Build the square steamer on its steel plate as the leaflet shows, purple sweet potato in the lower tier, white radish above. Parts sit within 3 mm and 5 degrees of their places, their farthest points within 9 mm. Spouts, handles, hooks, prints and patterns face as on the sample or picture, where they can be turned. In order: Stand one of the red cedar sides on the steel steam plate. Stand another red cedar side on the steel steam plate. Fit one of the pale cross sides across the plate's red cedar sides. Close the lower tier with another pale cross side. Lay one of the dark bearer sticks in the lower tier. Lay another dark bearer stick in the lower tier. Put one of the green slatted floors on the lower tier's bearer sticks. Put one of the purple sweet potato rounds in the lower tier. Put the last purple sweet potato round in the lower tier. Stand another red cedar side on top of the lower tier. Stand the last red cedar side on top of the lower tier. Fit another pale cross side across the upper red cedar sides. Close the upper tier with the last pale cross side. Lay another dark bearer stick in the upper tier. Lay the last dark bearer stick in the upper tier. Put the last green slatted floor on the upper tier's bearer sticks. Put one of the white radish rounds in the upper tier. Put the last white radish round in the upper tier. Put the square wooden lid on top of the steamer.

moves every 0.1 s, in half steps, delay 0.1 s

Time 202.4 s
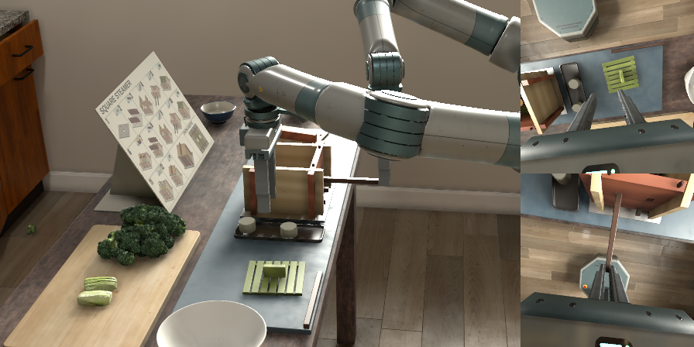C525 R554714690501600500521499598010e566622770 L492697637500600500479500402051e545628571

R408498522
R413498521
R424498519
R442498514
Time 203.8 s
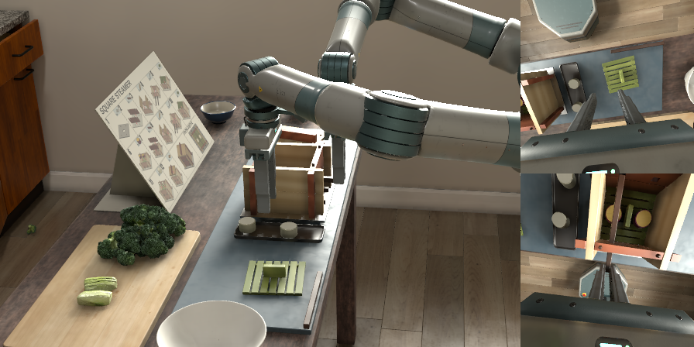C525 R533714694501600500521499598010e564628770 L492697637500600500479500402051e545628570

R491498503
R488498504
R488498504
R488498504
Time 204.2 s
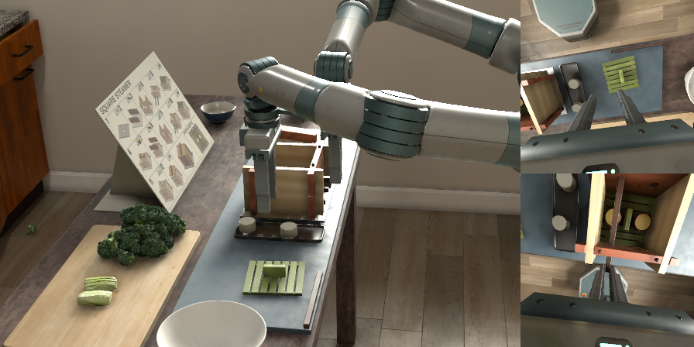C525 R531714694501600500521499598010e564628770 L492697637500600500479500402051e545628570

R488498504
R488498504
R489498505
R489498505
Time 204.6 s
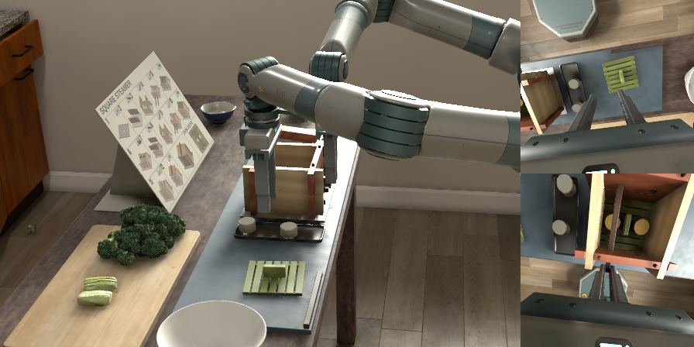C525 R528715695501600500521499598010e564629770 L492697637500600500479500402051e545628570

R489496505
R487496505
R488498504
R489498505
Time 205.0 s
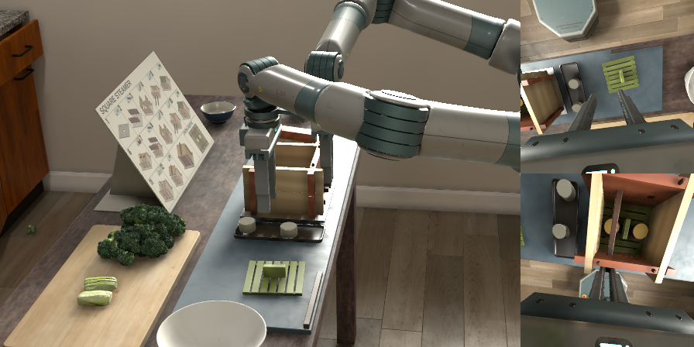C525 R526714696501600500521499598010e563630770 L492697637500600500479500402051e545628570

R493498503
hold
hold
hold
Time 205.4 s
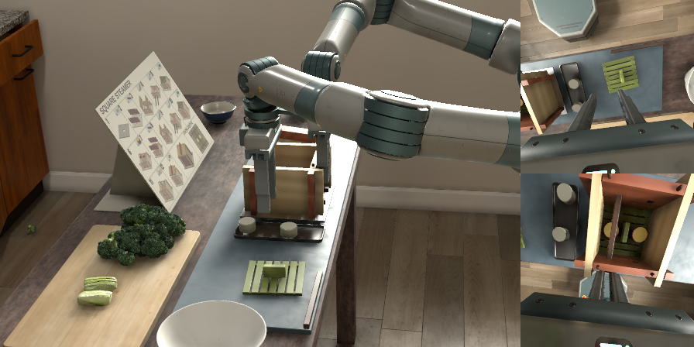C525 R524715696501600500521499598010e563630769 L492697637500600500479500402051e545628570

R503496502499500502510
hold
hold
R502498501500500500500
hold
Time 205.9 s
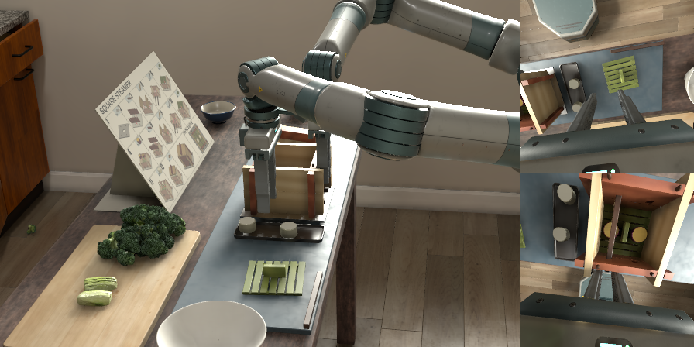C525 R525714696500600500521500598020e563630770 L492697637500600500479500402051e545628570

hold
hold
R503476502 L511506498500514500472
R503448502 L520514492500530500500
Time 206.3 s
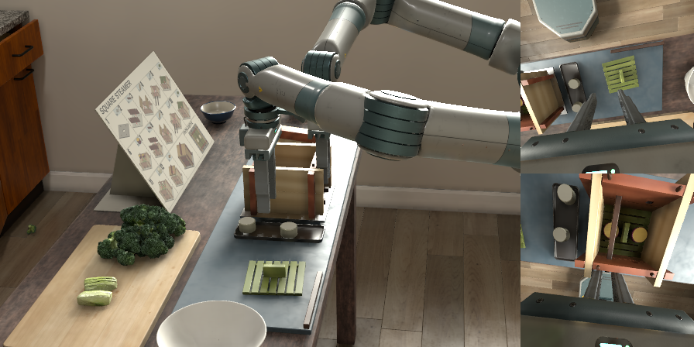C525 R524714696500600500521500598020e563629770 L492697637500600500478500402050e546628570

R503416502 L527520489500542500500
R503400507 L529522486500544500500
R502406540e529454525 L528524487500544500500
R500428579 L528524487500544500500
